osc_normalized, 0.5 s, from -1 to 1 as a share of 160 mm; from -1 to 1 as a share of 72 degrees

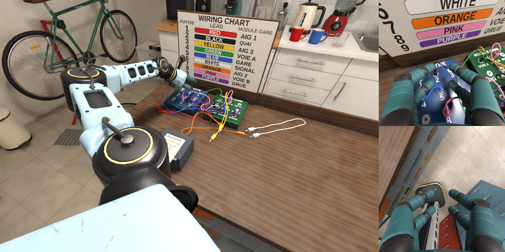R 396 -284 196, 0 0 -100, -23 -97 0, 25, tips 19 -20 131, 19 20 131, -19 20 131, -19 -20 131. L 388 765 106, 73 29 -62, 37 -93 0, 25, tips 18 21 131, 19 -20 131, -19 -23 131, -19 21 131. Base. Head 66 44. Camera 85 78 533, 29 66 -69, 92 -40 0

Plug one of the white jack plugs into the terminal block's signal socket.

[0.004, -0.003, -0.003, 0.000, 0.000, 0.000, 0.56, 0.000, 0.000, 0.000, 0.000, 0.000, 0.000, 0.000, 0.000, 0.000, 0.000, 0.000, 0.000, 0.424, -0.734, 0.090, -0.068, 0.259, -0.153, 0.56, 0.000, 0.000, 0.000, 0.000, 0.000, 0.000, 0.000, 0.016, 0.001, 0.000, 0.000, 0.000, 0.000, 0.000, 0.000, 0.000, 0.000]
